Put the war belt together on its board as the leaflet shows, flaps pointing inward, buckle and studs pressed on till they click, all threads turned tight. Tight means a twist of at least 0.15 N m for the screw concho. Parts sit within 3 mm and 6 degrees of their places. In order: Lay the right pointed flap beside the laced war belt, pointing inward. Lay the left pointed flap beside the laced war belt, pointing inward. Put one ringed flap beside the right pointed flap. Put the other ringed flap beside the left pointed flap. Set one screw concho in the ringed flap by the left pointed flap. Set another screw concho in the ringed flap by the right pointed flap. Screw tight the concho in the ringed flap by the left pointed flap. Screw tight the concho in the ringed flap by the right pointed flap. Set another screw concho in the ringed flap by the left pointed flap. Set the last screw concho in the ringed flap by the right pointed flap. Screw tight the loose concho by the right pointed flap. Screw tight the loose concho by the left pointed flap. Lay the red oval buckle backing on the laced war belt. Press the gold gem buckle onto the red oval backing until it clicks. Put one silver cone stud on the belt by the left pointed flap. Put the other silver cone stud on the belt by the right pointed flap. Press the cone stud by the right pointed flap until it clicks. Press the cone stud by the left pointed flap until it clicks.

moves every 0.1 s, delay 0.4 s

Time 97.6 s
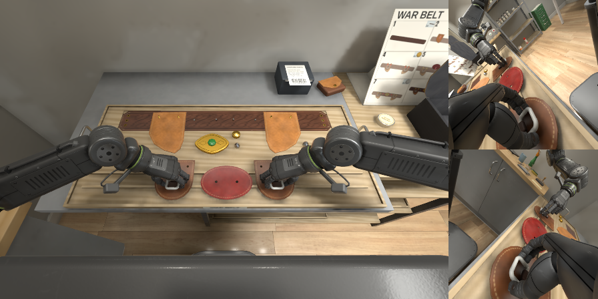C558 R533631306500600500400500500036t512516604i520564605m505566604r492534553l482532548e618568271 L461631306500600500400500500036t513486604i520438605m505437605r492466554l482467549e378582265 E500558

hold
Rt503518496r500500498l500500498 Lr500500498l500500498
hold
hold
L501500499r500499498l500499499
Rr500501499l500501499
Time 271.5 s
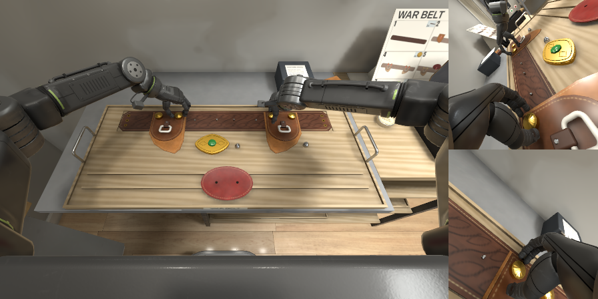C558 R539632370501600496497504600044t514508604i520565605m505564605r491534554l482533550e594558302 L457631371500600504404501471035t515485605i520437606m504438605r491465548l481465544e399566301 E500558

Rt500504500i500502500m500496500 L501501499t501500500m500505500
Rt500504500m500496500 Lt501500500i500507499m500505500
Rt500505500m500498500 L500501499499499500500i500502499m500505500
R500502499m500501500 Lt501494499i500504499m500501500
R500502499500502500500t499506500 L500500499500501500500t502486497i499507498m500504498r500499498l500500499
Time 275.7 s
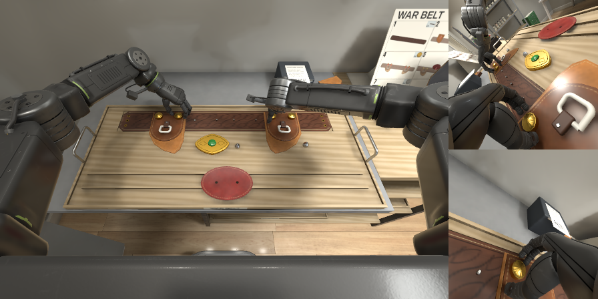C558 R539632370500600499541501591039t515513605i520567605m505562605r492533555l482533550e588562306 L457631371501600499401501516036t512485604i520437605m506437605r492466556l482467550e414569309 E500558

R499481499r500500501e500485502 L501481498
R500487499 L501487498
hold
hold
hold
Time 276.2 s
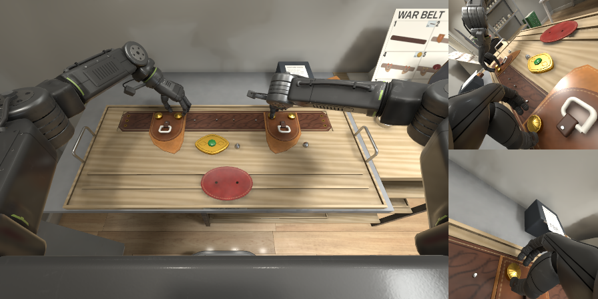C558 R539627370500600499541501591032t513518604i520563605m505562605r492534555l482533550e589559306 L457626371500600499401501516036t512485604i520437605m506437605r492467556l482467550e412566308 E500558

hold
Li500498500m500501500
Lt501506501i499492502m499508497
Lt500515501i496483501m498521483
Lt500522499i495478499m499525466
Lt500520498i495482497m501518465
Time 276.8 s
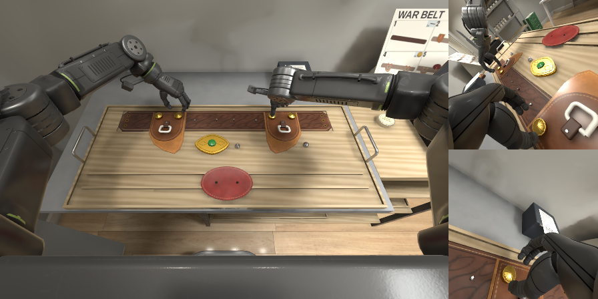C558 R539625370500600499541501591034t512516605i520563605m505563605r492534555l482533550e589557306 L457623371501600499401501516036t512485604i520437605m506437605r492467556l482467550e412566308 E500558

Li496490498m501506478
Lm500500490
Lm500500496
Lm500500497
Rt500499500i500501500m500499500
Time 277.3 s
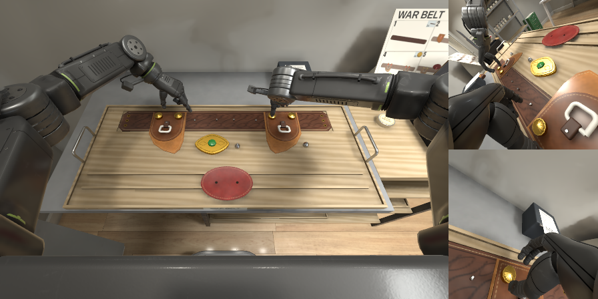C558 R539625370500600499541501591034t512516605i520563605m505563605r492534555l482533550e589557306 L457623371501600499401501516059t512509604i514412604m505464567r492467556l482467550e412566308 E500558

Rt500493501i499508501m500493497
Rt500484501i496514501m499481483
Rt501480500i496521500m500475467
Rt501481498i496517498m500482463
Rt500488497i496511497m501493476
hold
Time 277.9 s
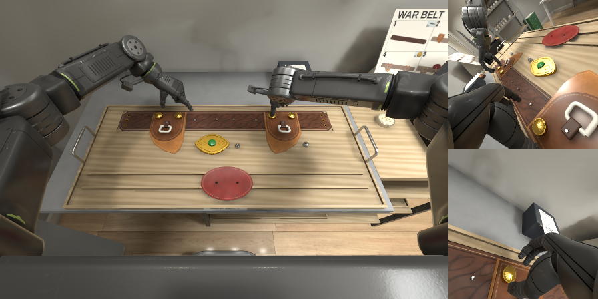C558 R539625370500600499541501591041t512509606i519571606m505554600r492534555l482533550e589557306 L457623371501600499401501516061t512510603i513411604m505463563r492467556l482467550e412566308 E500558

Rt500497499i498502499m500500496
Rm500500498
hold
hold
hold
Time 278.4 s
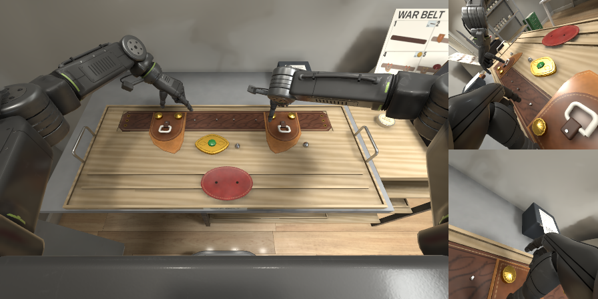C558 R539625370500600499541501591060t513490603i513589604m505537563r492534555l482533550e589557306 L457623371501600499401501516061t512510603i513411604m505463563r492467556l482467550e412566308 E500558

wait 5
Le504505501
Le504512498
Le506517499
Le507520498
hold
Le506511499
hold
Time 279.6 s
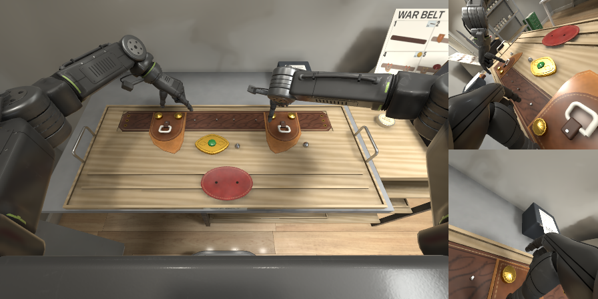C558 R539625370500600499541501591061t513489603i513589604m505537563r492534555l482533550e589557306 L457623371501600499401501516061t512510603i513411604m505463563r492467556l482467550e412568308 E500558

hold
hold
L500499499
hold
hold
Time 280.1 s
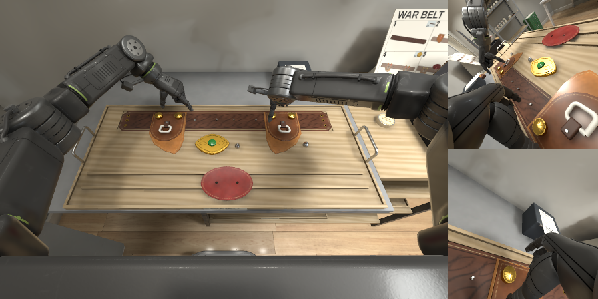C558 R539625370500600499541501591061t513489603i513589604m505537563r492534555l482533550e589557306 L457623371501600499401501516061t512510603i513411604m505463563r492467556l482467550e413573307 E500558

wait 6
Re499506500
Re500516498
Re502525495
Re502531493
Re501532492
hold
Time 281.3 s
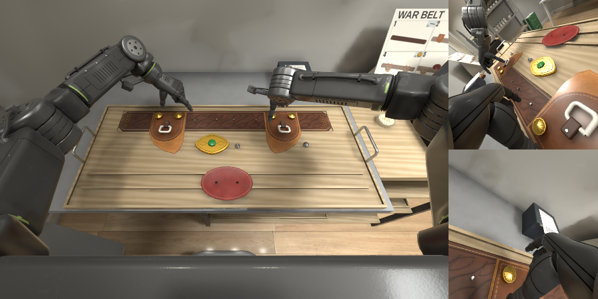C558 R539624370500600499541501591061t513489603i513589604m505537563r492534555l482533550e589559305 L457623371501600499401501516061t512510603i513411604m505463563r492467556l482467550e413573307 E500558

hold
hold
hold
hold
hold
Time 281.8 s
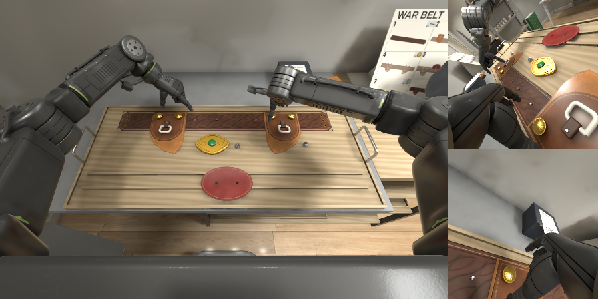C558 R539625370500600499541501591061t513489603i513589604m505537563r492534555l482533550e590569303 L457624371501600499401501516061t512510603i513411604m505463563r492467556l482467550e413573307 E500558

hold
R499499494501498502500t500509502i500491502 L505497486499497500500t500497501i500510502
R497498490501496504500i500489502 L510495473498493499500t500491501e473503485
R495496483501493507500t500508501e515494492 L517493456497489497500t500497501e460505476
R494495479502491509500t500504500e518493489 L521491444495486496500t500490502i500512501m500500498r500499498l500500499
R493494477502490510500t499500500i500499500e520494486 L523491439493483495500t500496500i500501500m501500500r500499500l500501500
R493495476501490511500t500505501i500494501m500500499l500500499e520498484 L523493439492481494500t500495501i500504501m500500499
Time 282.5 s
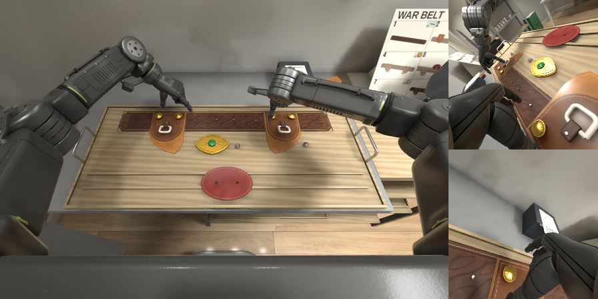C558 R538625368498600500540501592051t513495605i513582605m505537563r492534555l482533550e591569301 L458623368500600499401501513054t513507604i513419605m505463563r492467556l482467550e409573305 E500558

R493496476501490511500t500501500i500500499m501500500l501500500e520499483 L521495446491480493500t500489500i500509500m500500498r500500499l500500499
R493496476501490511500t500505500i500496500m500500499e519502482 L518498453491479493500t500500499i500497499m500500501r500501500l500500501
R493496477501490511500t500511500i500490500m500500498r500500498l500500498e518505481 L514500461491478493500t500499500i500501500m500500501l500499500
R493495477501489511500t500499499i500503500m499500500r500501500l500499500 L512501466491478493500t500506499i500491499r500500501l500500501
R493496476501489512500m500500501r500500501l500500501 L510502470491478493500
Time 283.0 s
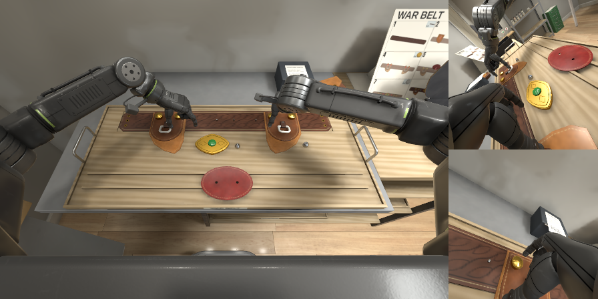C558 R535623360485599501527503596042t513501605i513575606m505537562r492534555l482533550e599567296 L467620346507599492401507489041t513498606i513427606m505463561r492466555l482467550e393574293 E500558

R493496476502489512500r500500501l500500501 L510503473492478493500
R492496475502490511500t500497500 L509504475492478494500
R491496474502490511500 L508504477492478494500
R491498471501490511500 L507505478492478494500
R490499469501490511500 L507505479492478494500
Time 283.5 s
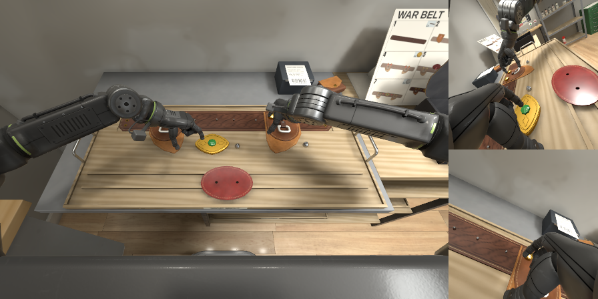C558 R532621351469595499512504599043t513501604i513578605m505537562r492534556l482533550e607568288 L472621332520597484410512458045t513500605i513422605m505463562r492466555l482467550e385575284 E500558

R489500466501489511500 L507505479492478493500
R487501464501490511500 L507505480492478493500
R486503461501491510500 L506505480492478494500
R485506460501492509500 L506505481492478494500
R485508459501493507500 L506505481492478494500
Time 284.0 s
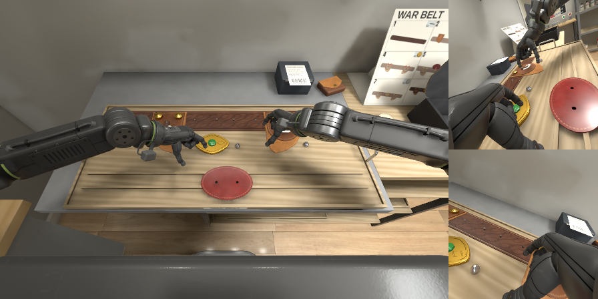C558 R527620340455589496497502600045t513500605i513578605m505537562r492534555l482533550e613569280 L476623324533593482429512431046t513501605i513421605m505463562r492466555l482467550e381576277 E500558

R485510460501495505500e504508488 L507505481492478494500
R485511460500496504500 L507506481492477494500
R485511461500497503500 L506506481492478494500
R487510465 L505505484493480494500
R489508471500498502500 L504503486494484495500
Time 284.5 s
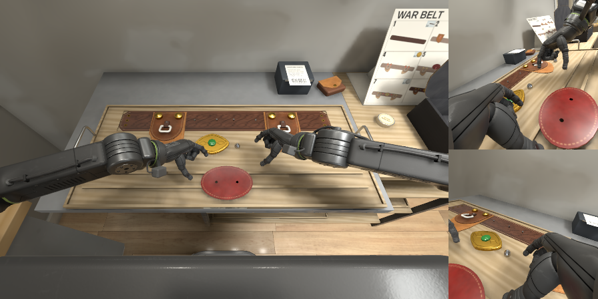C558 R521623324446584493486500599045t513500605i513578605m505537562r492534555l482533550e616572273 L479625316546587484454508411046t513501605i513421605m505463562r492466555l482467550e380582270 E500558

R493505481 L503502491496489497500
R496503489
L501500498
hold
hold
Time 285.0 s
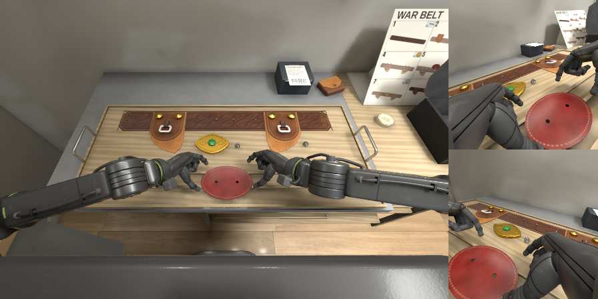C558 R516626311444582491483499599045t513500605i513578605m505537562r492534555l482533550e616576270 L481627310556582489479501402046t513501605i513421605m505463562r492466555l482467550e381590264 E500558

R500499499
R500502499 L499503498
R501508499 L498509499
R501513499 L498513499
R501514499 L500514499
R500512499 L501512499
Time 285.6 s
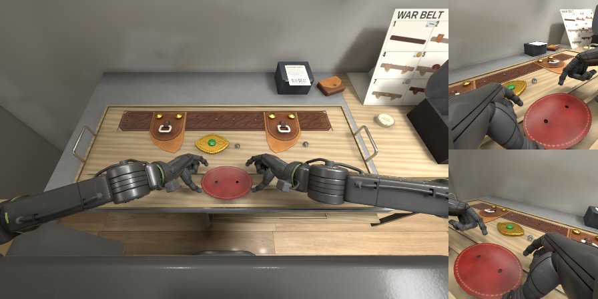C558 R516627310443582491483499598045t513500605i513578605m505537562r492534555l482533550e615577269 L481627310556582490481501402046t513501605i513421605m505463562r492466555l482467550e382590263 E500558

R498510499 L502510499
R497507499 L502507499
L502504499
R498503499 L503502499
R497501499 L504501499
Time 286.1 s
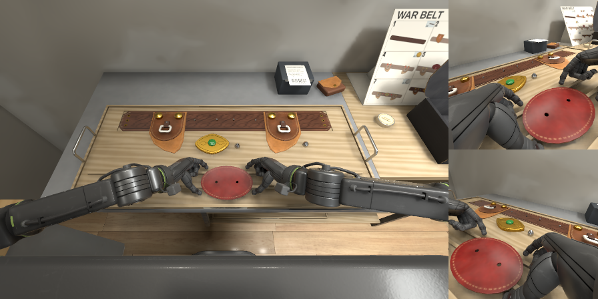C558 R516632310443582491482499598045t513500605i513578605m505537562r492534555l482533550e615579269 L481632310556582490481501402046t513501605i513421605m505463562r492466555l482467550e382592262 E500558

R495500499t500504500i500495500 L505500499t500496500i500506500
R495499499 L505500499
R496499499t500504500i500495500 Lt500496500
Rt500502500i500498500 Lt500498500
R498500499t502507501i501494501m500500498r500500498l500500498 L502500499t501493501i501507501m500500498r500500499l500500499
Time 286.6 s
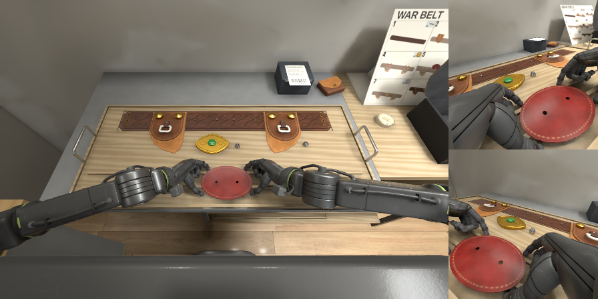C558 R514633310443582491483499598043t513501605i513577605m505537562r492534555l482533550e614581269 L482633310556582490481501402045t513500605i513422605m505463562r492466555l482467550e384594262 E500558

Rt502508501i501493501m500500497l501500498 Lt501491501i501508501m500500497r500500497l501500498
Rt503509500i501492500r500500497 Lt501490501
Ri501493500m500500497l501500498 Li501508500m500500497l501500498
R499499499r500500498 L502499499t502491500r500500498l500500498
R499496499m500500497r500500498l500500498 L502496498m500500497r500500498l500500498e499497504
R499491499 L502492498501501499500e498495505
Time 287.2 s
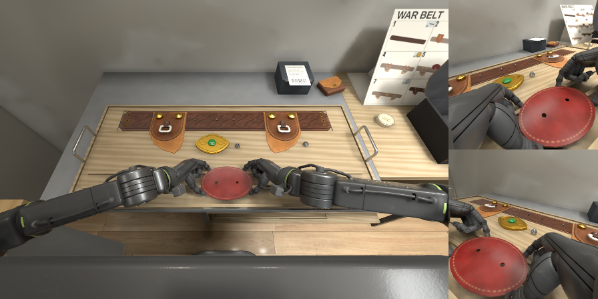C558 R514633310443582491483499598041t511502605i512574606m505537560r492534554l482533548e613581270 L483633310556582490481501402043t512499605i512426605m505463560r492466554l482467549e384594262 E500558

R499486499t503508501m500500497r500500498l500500498 L501485499m500500497r500500498l500500498e498493506
R498482501 L501482501
R498482510 L501482510
R498485520e497490515 L501486520
R498491529m500501499r499501499l500501499 L501491529t503491501m500499499r500499499l500499499
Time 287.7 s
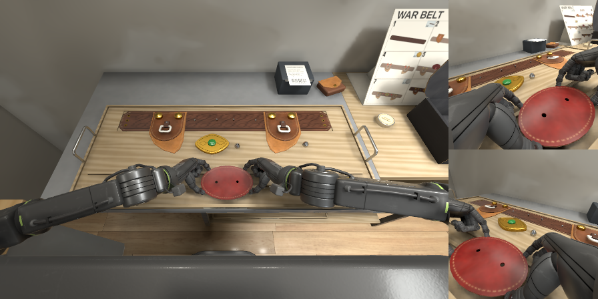C558 R514631310444582491483499598041t511502604i512574605m505537556r492533551l482533546e614580270 L483631310556582490481501402041t511498604i511426605m505463556r492466551l482467546e383593263 E500558

R498496535 L501496535
R498498538500501500500 L501498537
R498499538 L501499538
R498499538r500501499l500501500 L501499538r499499499l500499500
R498500538 L501500539500501500500
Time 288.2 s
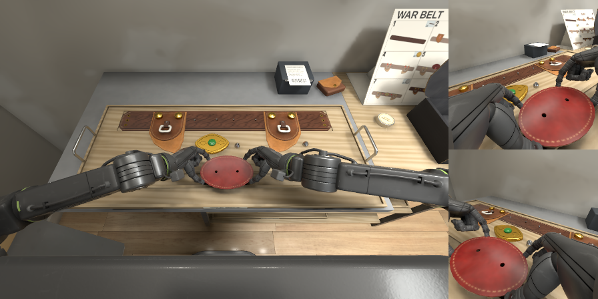C558 R514626318444582490482499598041t511502604i512574605m505538554r491534549l482534544e613577275 L483626318556582490481501402042t511499604i511426605m505463554r492466549l482466544e384591269 E500558

R498500538e487495521 L501500539
R498500539e487494521 L501500539
R498499539e486494521 L501500539
R498500538501501501500e485494521 L501500538
R498499538e484494521 L501500538
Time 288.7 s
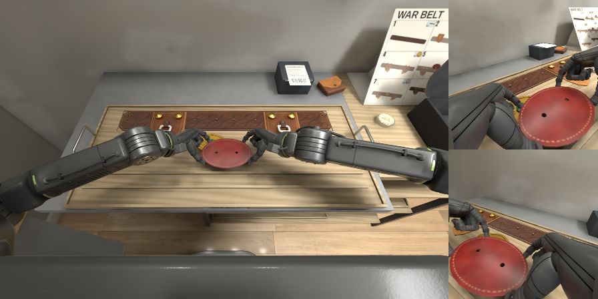C558 R513627334444582490483500599041t511502604i512574605m505538554r491535548l482535544e609576282 L483627334556582489480501402042t511498605i511426605m505462554r491465548l482465544e389590277 E500558

R498500538 L501499538
R498499539t505509500 L501499539
R498499538 L501500539
R498499538 L501500539
R498500537 L501501537501501499500
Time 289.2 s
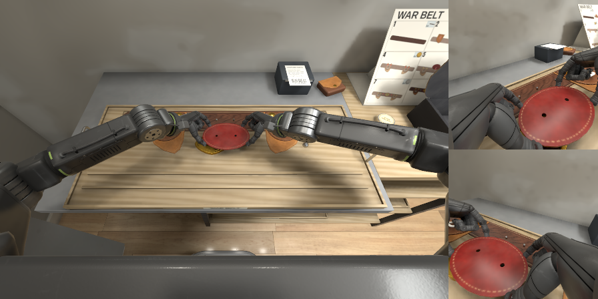C558 R513627350443582491484500599041t511502604i512574605m505538554r491535548l482535544e603573290 L483627350556582489479500402042t512498605i511426605m505462554r491465548l482465544e394589285 E500558

R498504531501501500500 L501504531
R498508524 L501508523
R498510514 L501510513e511500509
R498510506 L502510506
hold
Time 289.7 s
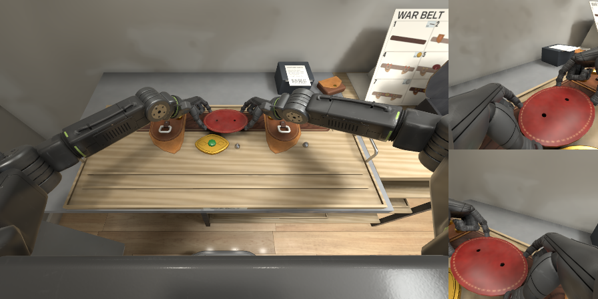C558 R513629366443582491484499599041t512502604i512574605m505538554r491535548l482535544e596570298 L482629367556582488478501402042t512498605i511426605m505462554r491465548l482465544e401587293 E500558

R498503499 L502503499
hold
hold
hold
R498502499 L502501498500500501500
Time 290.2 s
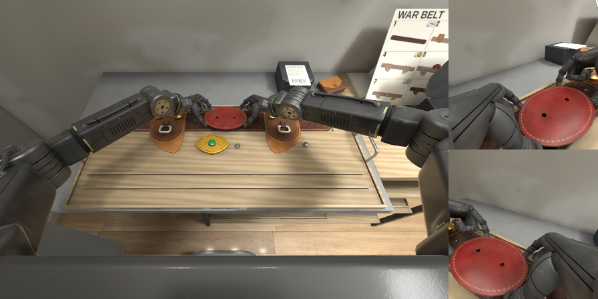C558 R513631369443582492484499599041t512502604i512574605m505538554r491535548l482535544e593571300 L482632370557582489479501402042t512498605i511426605m505462554r491465548l482465544e404587295 E500558

R498504499499500501500 L502502498
R498505498 L502503498
R498504498t502506501i500495500 L501504498t501494500i502506500
R500503498t501502500i500498500 L499503498t500498500i500502500
R503501499t500499500i500501500 L496501498500500500500t500501500i500499500
R507499499t500499500i500502500 L493498499t500501500i500499500
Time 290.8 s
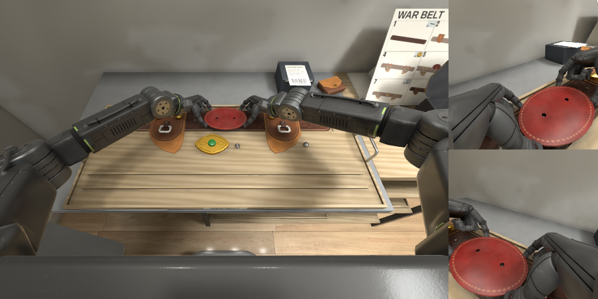C558 R513633369443582491484500599041t512502604i512574605m505538554r491535548l482535544e592572300 L482633369556582489479501402042t512498605i511426605m505462554r491465548l482465544e404587295 E500558

R509497499t499498500i500503500 L491497499t500502500i500498500
R507497499t500497500i500503500 L493497499t500504500i500494500m500500501r500500501l500500501
Rt500496500i500505500m500499502r500500501l500500501 Li501493500m500501504l500502502
Rt501498500i501504500m500499505r500499504 Lm500500505r500501505l500501502
R500499498i501503500m500500505r500499503l501498503 Lt501501500m500500505l501502503
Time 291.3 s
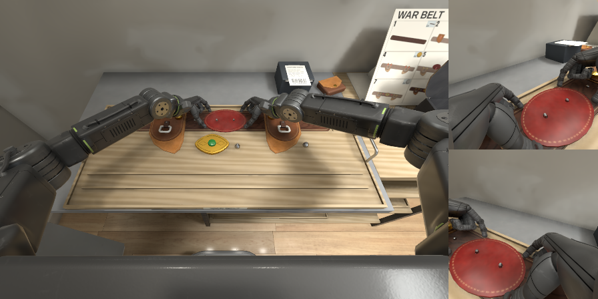C558 R515633369443581491484500599043t512501604i512575605m505538554r491535548l482535544e593572299 L481633369556582489479501402044t512499604i511425605m505462554r491465548l482465544e403587294 E500558

Rm500500505r500498503l500499503 Lm500500505r500500503
Rm500500504r500499503 Lr500500502l501501502
R500496498l500500501 L500494499r500500502
R500489498l500500501e501492502 L500485499l500500501
R501480498501500500500m500500501r500500501l500500501 L501476494500498503500t500504500i501496500l500500501
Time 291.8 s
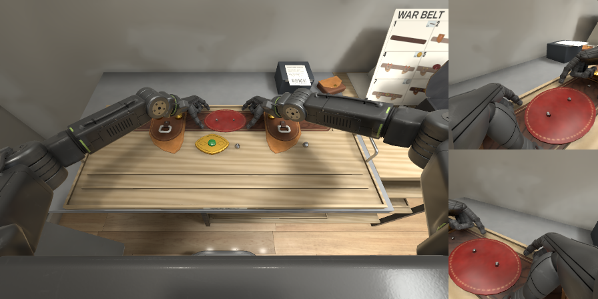C558 R516633369443581491484500599049t512497604i512581605m505537559r491534552l482533547e594571299 L480633369556582489479501402050t512503604i512418605m505463560r491466553l482467548e402587294 E500558

R504472497502501500500r500500501l500500501 L504470486500495508500
R512470493504502499500 L507474477499492513500r500501501l500500501
R524473488506503497500r500501501l501500501 L508482472500489516500
R534479484509504496500 L510490469500487518500
R541484481510505496500 L510495468500486519500
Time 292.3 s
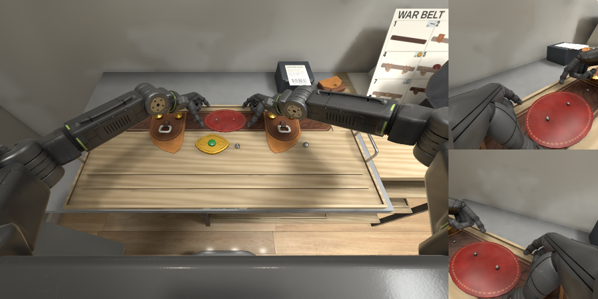C558 R516628369443581492485499599048t513498604i513581605m505537562r492533554l481534548e596568299 L480627368553584489481500402056t513507604i513414605m505463562r491466555l482468549e401585294 E500558

R543487480511505495500l500499501 L510497468500486520500e516498513
R544486481512506495500 L510498468500486520500e519492518
R543485481512505495500 L513497467500487520500e523468531
R543484481511505495500 L515498466499487520500e531430545
R540485482510505496500 L510499469499487519500e541405548
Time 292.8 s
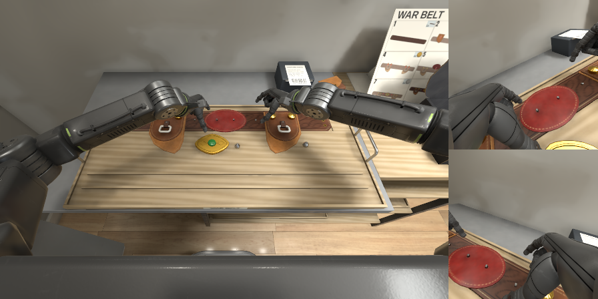C558 R529619364447585505490488599048t513498604i513581605m505537562r492534555l482533549e608567287 L483623356532595496498497400056t513507604i513414605m505463562r491467556l482468550e402584296 E500558

R534487484509504497500 L503500475499488518500e549403540
R525490488507503497500 L496500483500490515500e544425525
L494499491e530456512
R504496496
hold
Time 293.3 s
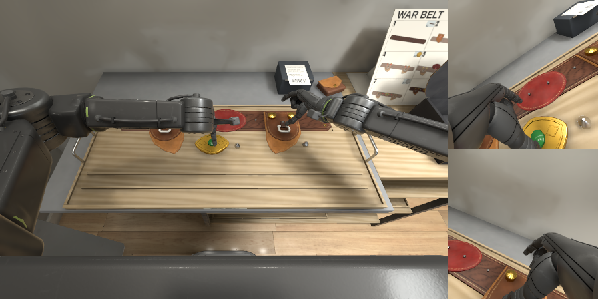C558 R547614357453586522496473596048t513498604i513581605m505537562r492534555l482533550e618565271 L488622344508600500516499401056t513507604i513414605m505463562r491467556l482468550e415559311 E500558

hold
hold
hold
Li501500500m500500504
Lt500501500i503498500m499497519
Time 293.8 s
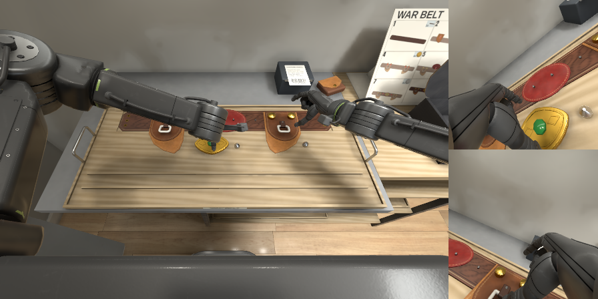C558 R550612356455586526497470595048t513498604i513581605m505537562r492534555l482533550e620564268 L486622342500600500522500402056t513507604i513414605m505463562r491467556l482468550e422548314 E500558

Lt500503499i505497499m499477537
Li506496499m500456537
Lm501453523
Lm501469506
Lt500501500m501485500
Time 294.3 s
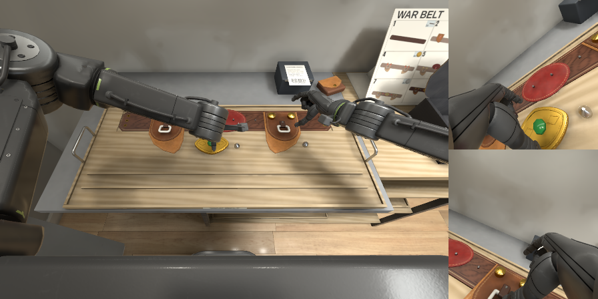C558 R550612356455586526497470595048t513498604i513581605m505537562r492534555l482533550e619564268 L486622342500600500522500402059t513508604i516413605m504460582r491467556l482468550e422548314 E500558

hold
Lm500497500
hold
Rt500499500i501502500m500500503
Rt500497500i503504500m499504519
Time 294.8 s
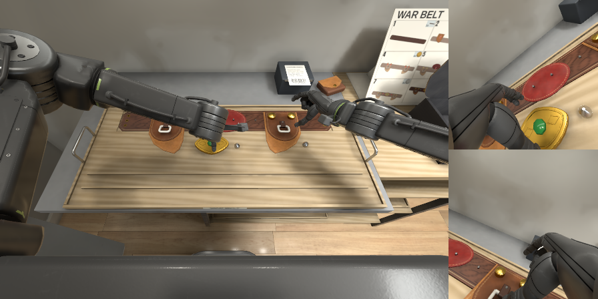C558 R550612356455586526497470595048t513498604i513581605m505537562r492534555l482533550e619564268 L486622342500600500522500402081t513511603i520411604m505411605r491467556l482468550e422548314 E500558

Rt500494499i506507499m499520535
Rt500493499i506506499m500546537
Rm501545523
Rm501534508
Rm501515500
hold
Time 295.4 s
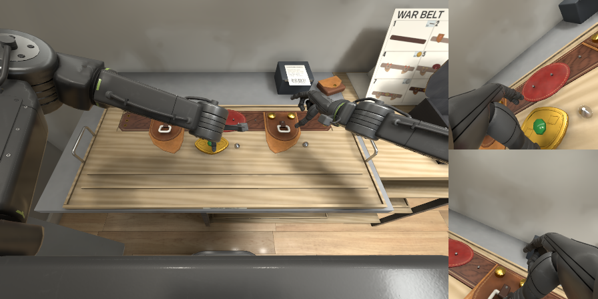C558 R550612356455586526497470595066t513492604i518587605m504555598r492534555l482533550e619564268 L486622342500600500522500402081t513511603i520411604m505411605r491467556l482468550e422548314 E500558

hold
Rm500501500
hold
hold
hold
hold
